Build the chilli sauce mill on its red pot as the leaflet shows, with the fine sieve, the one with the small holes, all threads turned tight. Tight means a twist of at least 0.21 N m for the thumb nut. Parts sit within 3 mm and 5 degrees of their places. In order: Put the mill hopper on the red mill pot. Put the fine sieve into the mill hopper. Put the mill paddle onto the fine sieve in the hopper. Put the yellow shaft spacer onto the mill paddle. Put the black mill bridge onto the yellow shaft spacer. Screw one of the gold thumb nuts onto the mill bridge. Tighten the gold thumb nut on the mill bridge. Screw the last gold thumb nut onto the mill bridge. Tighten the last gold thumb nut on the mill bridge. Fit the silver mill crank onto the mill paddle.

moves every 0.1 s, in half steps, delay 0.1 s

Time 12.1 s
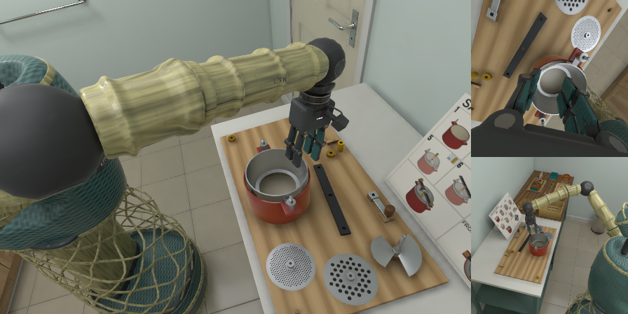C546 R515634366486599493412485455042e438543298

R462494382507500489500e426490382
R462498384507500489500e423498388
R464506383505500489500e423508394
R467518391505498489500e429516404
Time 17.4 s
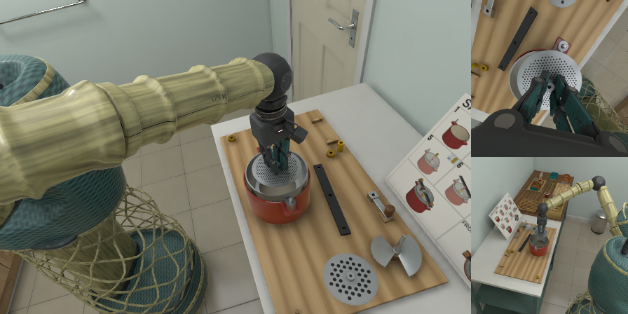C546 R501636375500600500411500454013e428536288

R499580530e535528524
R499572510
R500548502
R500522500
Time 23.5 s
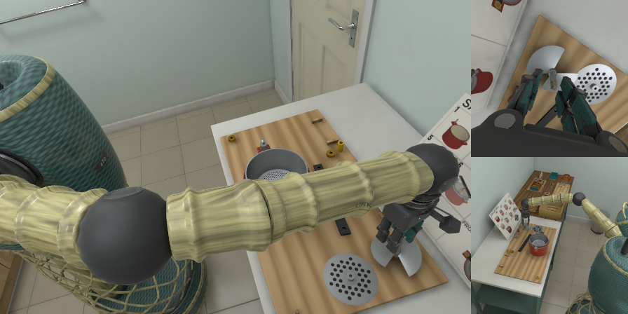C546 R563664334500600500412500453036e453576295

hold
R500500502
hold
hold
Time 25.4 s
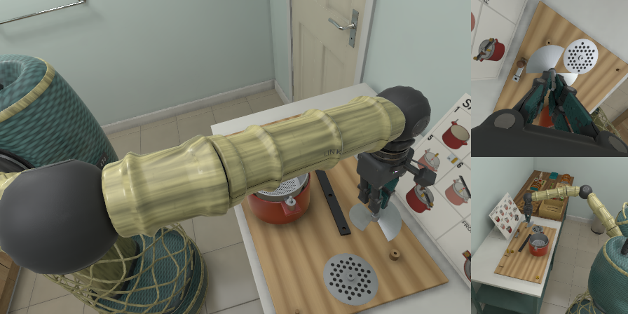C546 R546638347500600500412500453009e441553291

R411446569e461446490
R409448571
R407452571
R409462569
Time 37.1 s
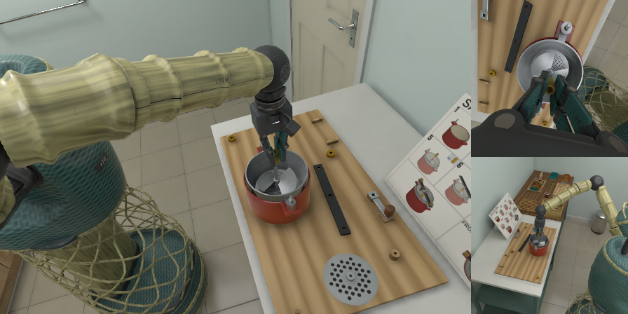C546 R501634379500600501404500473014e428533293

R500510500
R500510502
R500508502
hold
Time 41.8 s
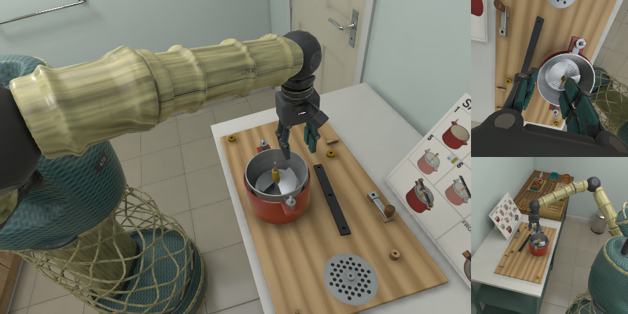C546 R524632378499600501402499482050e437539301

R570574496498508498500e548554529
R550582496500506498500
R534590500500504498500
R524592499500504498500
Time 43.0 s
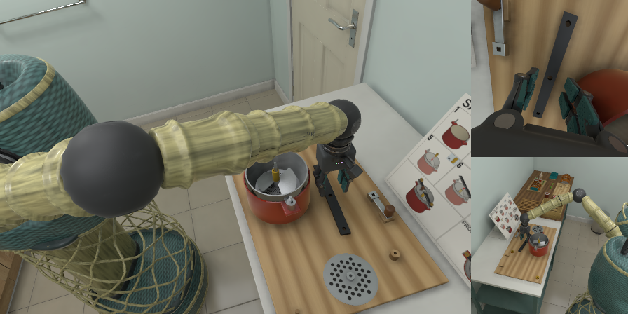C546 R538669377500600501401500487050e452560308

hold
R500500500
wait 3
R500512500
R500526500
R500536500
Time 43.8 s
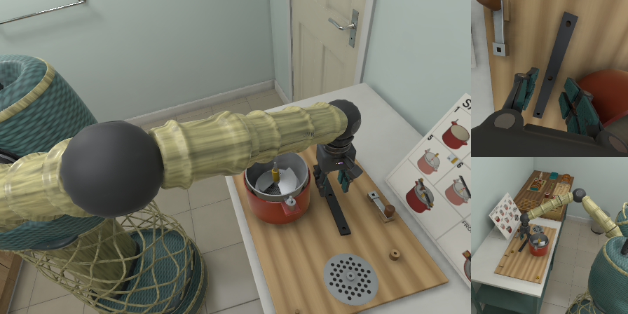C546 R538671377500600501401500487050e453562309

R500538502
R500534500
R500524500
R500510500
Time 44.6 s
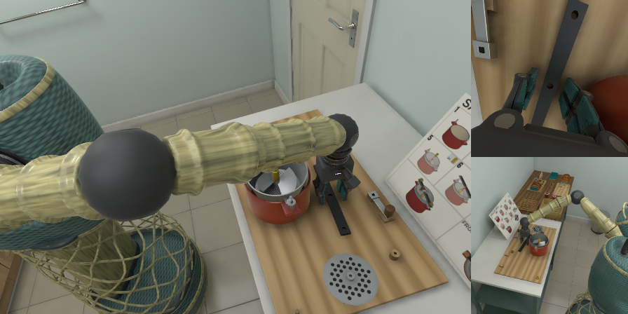C546 R538679377500600501401500487042e454565310

R500500502500500500468
hold
hold
hold
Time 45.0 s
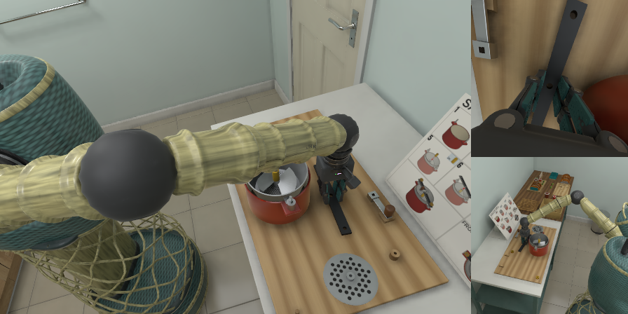C546 R538679377500600501401500487025e454565310

hold
R498470500e493488493
R498440500e487474491
R498408498e479456492
R498394500e475452493
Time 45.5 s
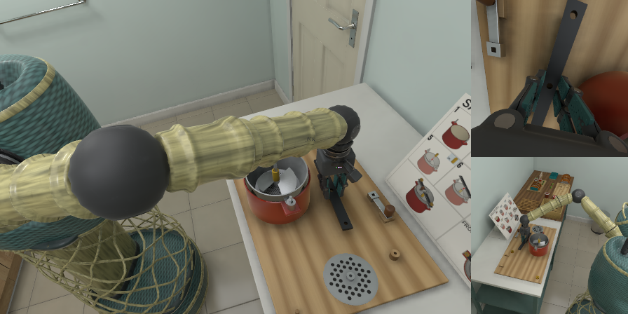C546 R538668377500600501401500487025e452560308

R496384502e473448493
R486388502e471448493
R458400503500496500500e462442482
R426416506500492500500e450438469
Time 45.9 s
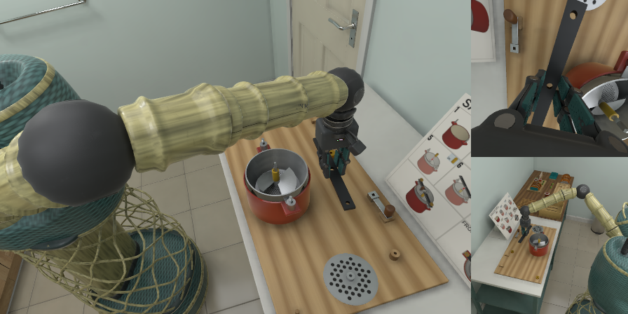C546 R534645377500600501401500486025e444548305

R398438508500488500500e443438460
R380458510500488502500e441442458
R378472510500488502500e443452458
R390480509500488502500e450462464
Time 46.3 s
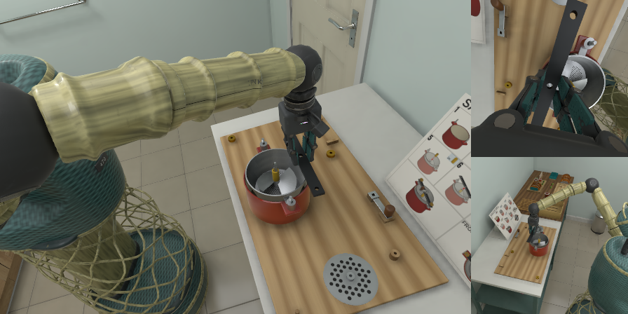C546 R507634379501600501403501477025e431535297

R428504506500492504500
R468524502
R494526501
hold
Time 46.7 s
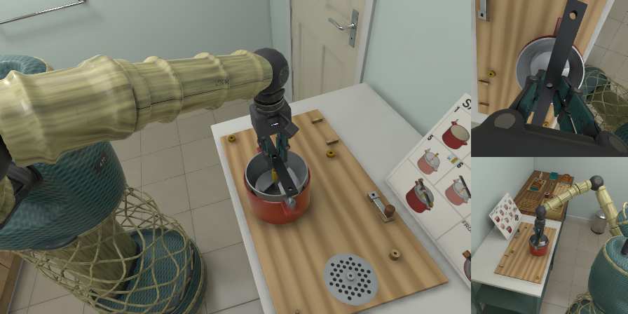C546 R501637379499600501403499475025e428533294

hold
hold
hold
hold
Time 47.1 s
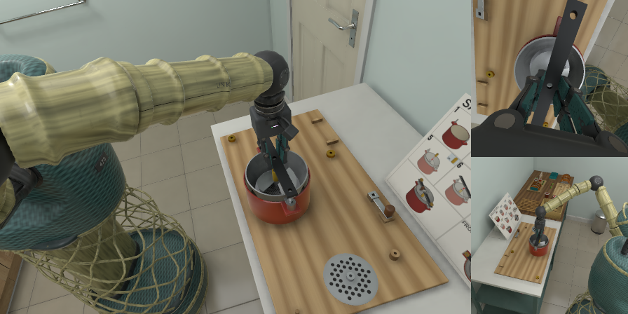C546 R501637379499600501403500475025e428533294

hold
hold
R500504500498500498500
R502510500
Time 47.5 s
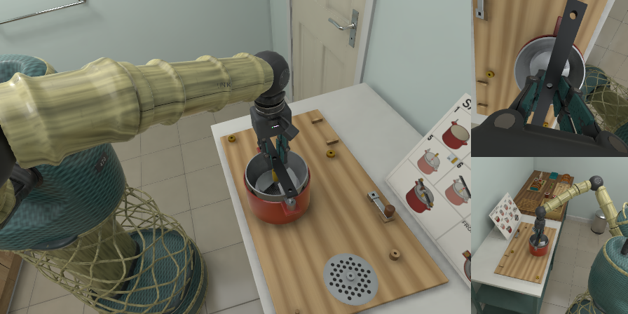C546 R501637379500600500403500475025e428533294

R500512500
R500510500
R500510500
R500512500
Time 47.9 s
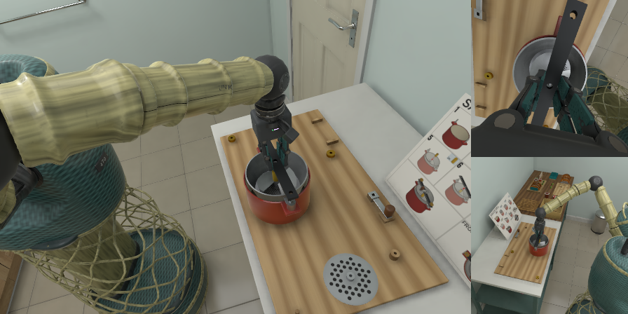C546 R501639379500600500403500475025e429533295

R498516500
R500514500
R500508500
hold
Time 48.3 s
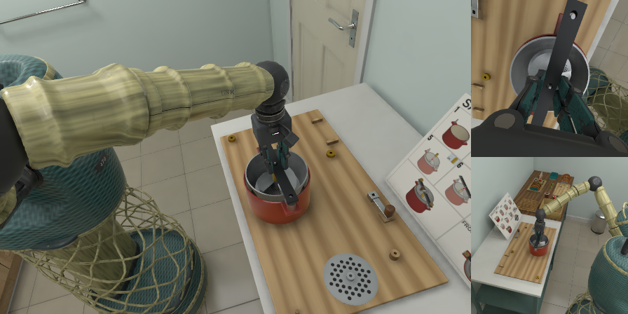C546 R501642379500600500403500475025e430534295

hold
hold
R500506502
R498510500
R498510500
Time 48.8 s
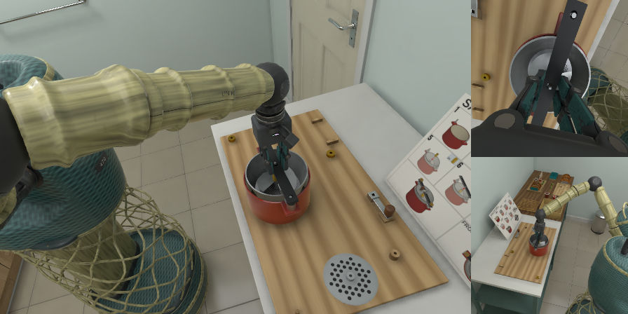C546 R501644379500600500403500475025e431535295

R500506500
hold
R502502502
R502504502
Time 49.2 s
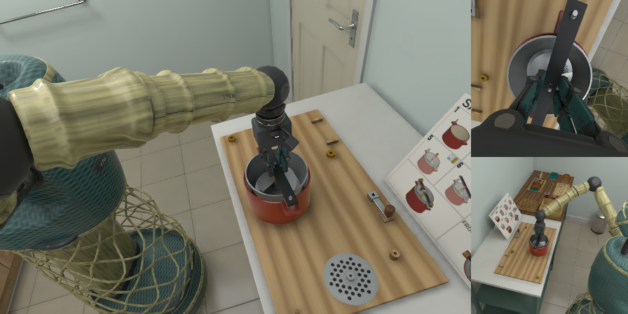C546 R501645379500600500403500475025e431535295

R502506502e506508499
R502506502e506508497
R502508500500498500500
hold
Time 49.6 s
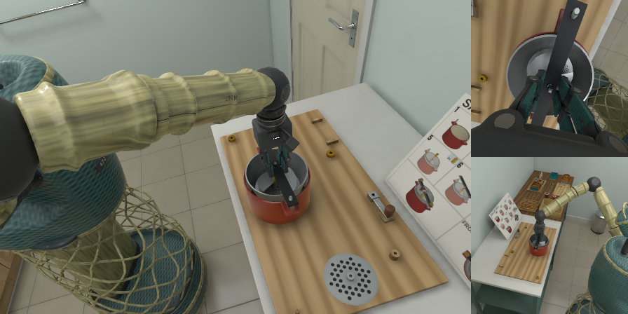C546 R501646379500600500403500475025e432536295

hold
hold
R502504500498498498516
hold
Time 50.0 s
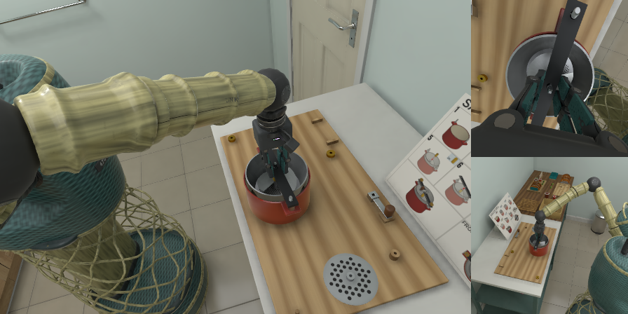C546 R501646379500600500403500474030e432536295

hold
R500498502500500500500
hold
hold
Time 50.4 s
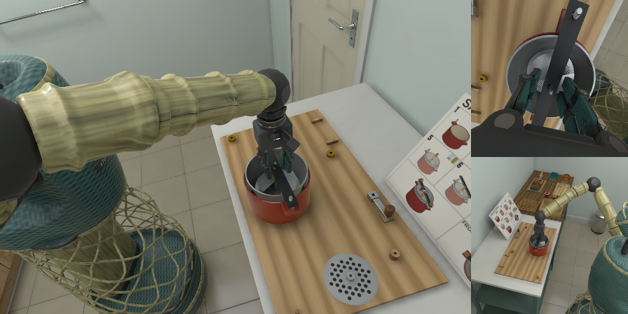C546 R501646379500600500403500474042e432536295

hold
R500476500
R498448500
R500418502e475474495
R507410507500500500510e478476501
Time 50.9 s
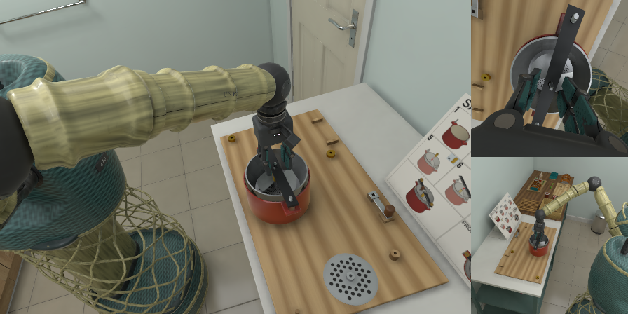C546 R501639379500600500403500474042e429533295

R534444530e509494529
R565494555e545518559
R582536569e567540577
R587556571e572552580
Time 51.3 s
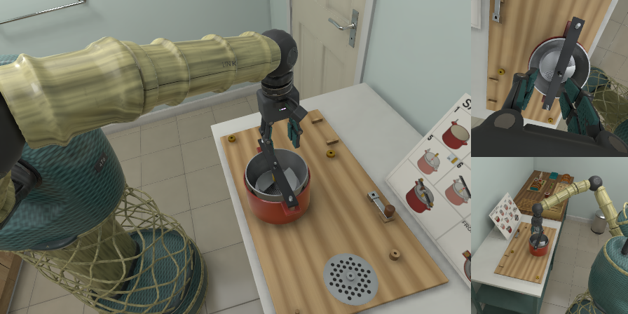C546 R513632389500600500403500474052e436535305

R582562569
R582564569
R583566571
R582566569
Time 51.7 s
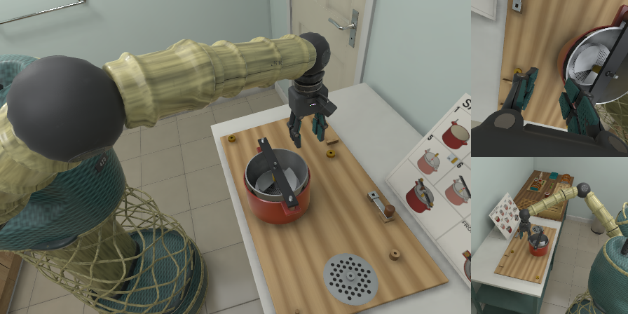C546 R528643402499600500403499474052e450549324

R571566558502498498500e548574571
R558566548e541574558
R547572537e534568548
R535576528e527562539
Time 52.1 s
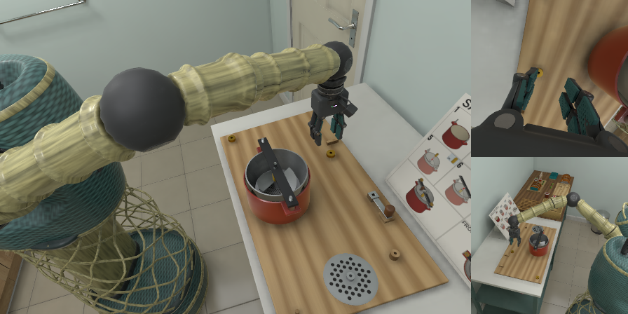C546 R543657414499600500404499473052e459564338

R520564518
R507546507
R500522500
hold
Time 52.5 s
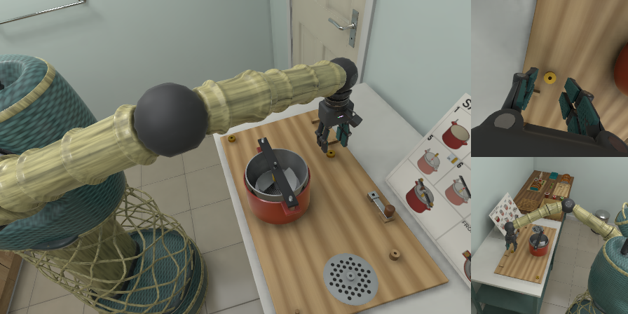C546 R546670417500600500404500473052e461571341

hold
R500500500
hold
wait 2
R500520500
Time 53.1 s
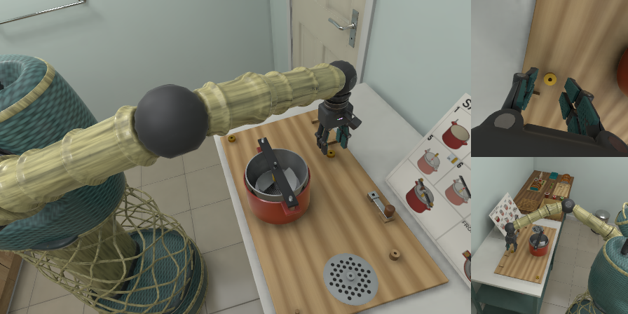C546 R546670417500600500404500473052e461571341

R500538500500502502500
R500546502
R500538502
R498520500
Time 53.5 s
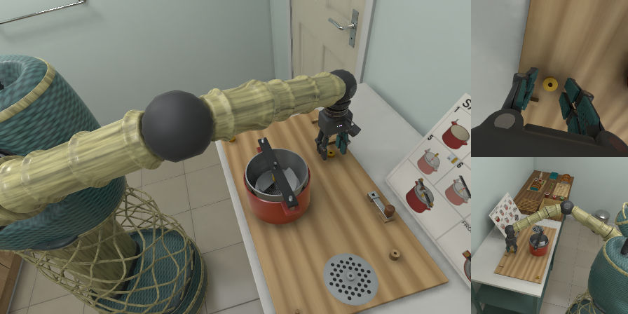C546 R546678417499600500403499474052e463576342

hold
R500498500
R500500502500500500460
R500500502500500500460
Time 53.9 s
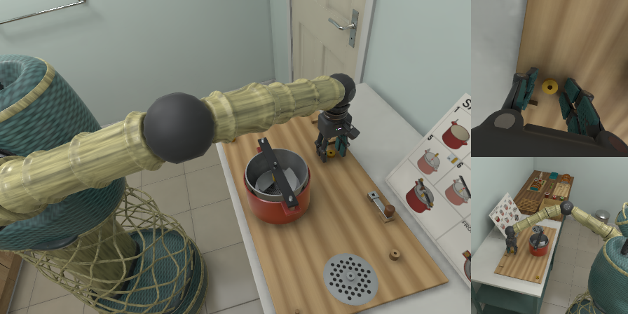C546 R546679417499600500403499474047e463576342

R500500500500500500460
R500498500500500500462
hold
hold
hold
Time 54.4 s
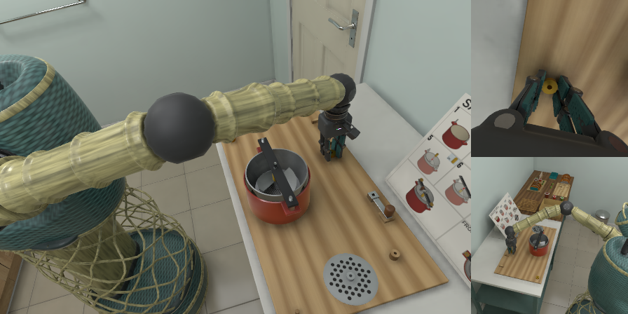C546 R546679417499600501403499474025e463576342

hold
R498474498
R498446496500498500500e490472485
R490416487500492500500e485456474
R483404476500484500500e480446462
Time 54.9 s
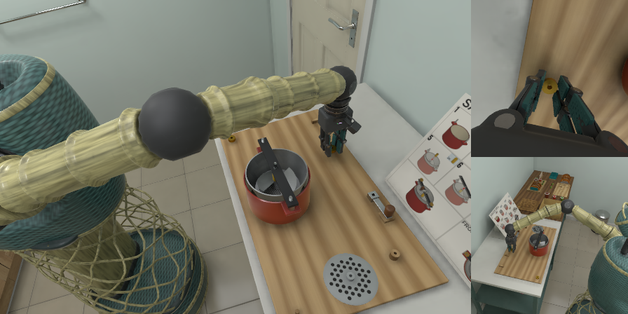C546 R545666415500600500405500470025e461570340

R475402459500476500500
R466412446500468500500
R456424431500458502500
R448436417500450502500e462458400
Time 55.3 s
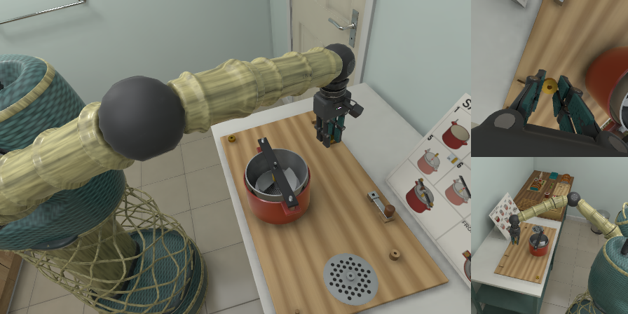C546 R539650405500600500413500450025e454557325

R441448406500444502500e457466386
R436458397500440502500e452476381
R433468393498438502500e448486379
R433474393498436500500e444494380
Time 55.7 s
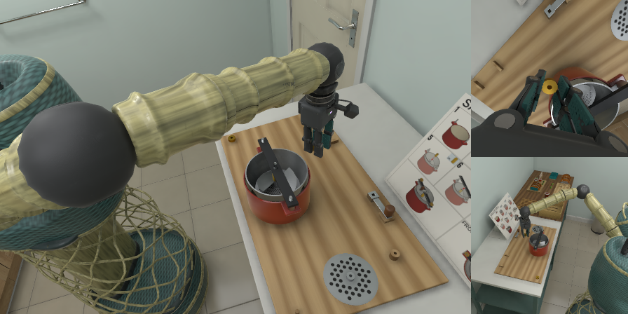C546 R524639381500600500447501415025e444551300

R433476393500436502500e440498382
R436478395500438502500e439504388
R440486402498442502500e442512400
R448498417498450502500
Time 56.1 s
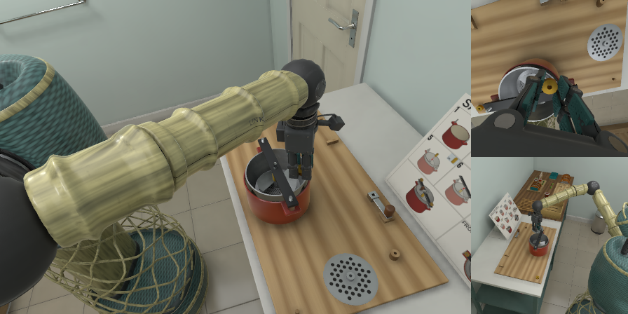C546 R512636361500600501484501401025e431551276

R465512444498466502500
R480520470500482502500
R493516489500492500500
hold
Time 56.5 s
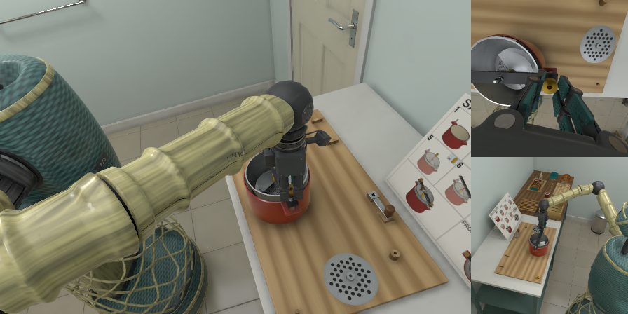C546 R507638353500600501501501400025e426554268

hold
hold
hold
hold
hold
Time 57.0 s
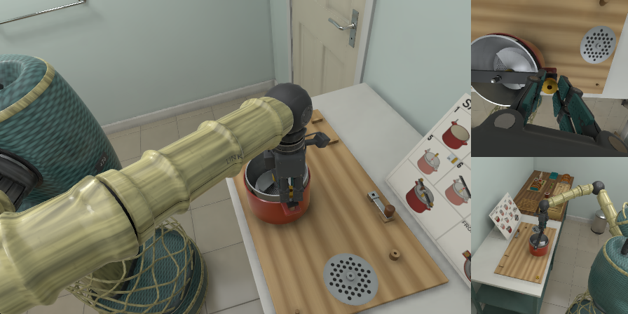C546 R507638353500600501501501400025e426554268

R498504500
R496510498
R498510498500500502500
R500508500
R500508502
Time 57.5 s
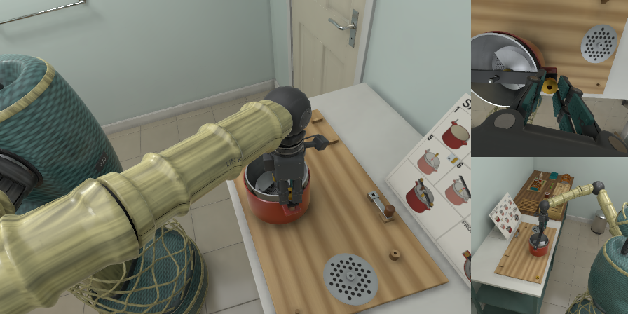C546 R507640353499600501501501400025e426555267

R498510502
R498510500
R500510500
hold
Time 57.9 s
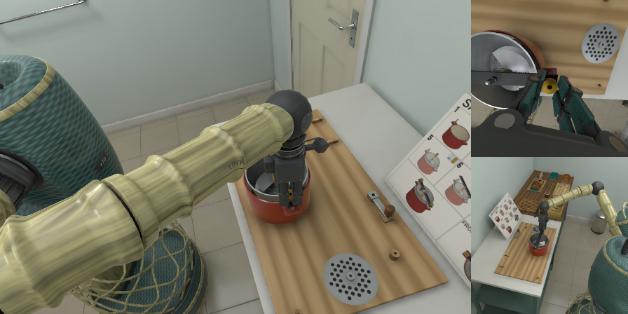C546 R507642353499600501501501400025e427555267

hold
R500502502500544500500e498492504
R498502502500588500500
R498502502500606500500e492466519
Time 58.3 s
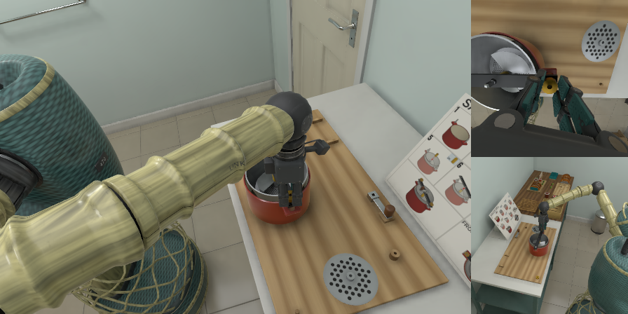C546 R507643353499600501479501402025e426553269

R498500500498606502500
R498500500498608502500e493460527
R498500500498612502500
R498500500498614502500e492456533
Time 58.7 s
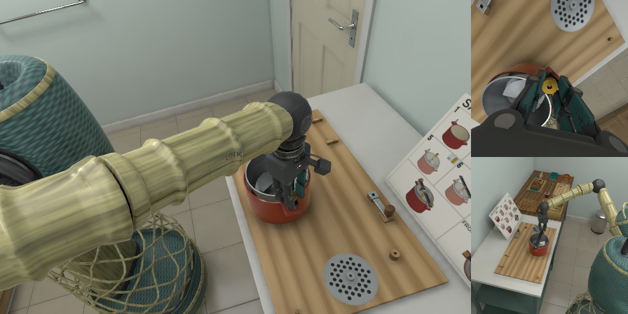C546 R507643353500600501416500446025e425544274

R496500498498614502500
R496500498498614502500e490452539
R494500499498612502500
R494500501498612502500e492450549
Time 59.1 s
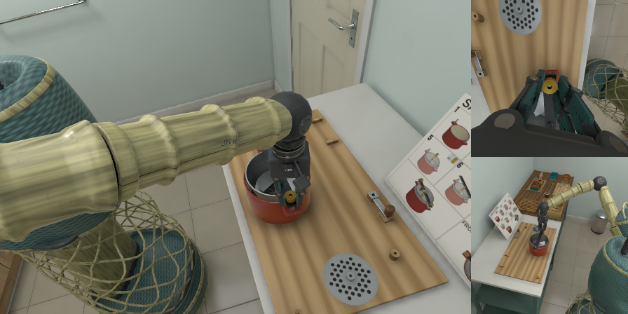C546 R507643353500600502404500527025e422535282

R492500501498612504500
R492500501498614504500e491452559
R492500503498614504500e489452564
R492500503500614502500e490452570
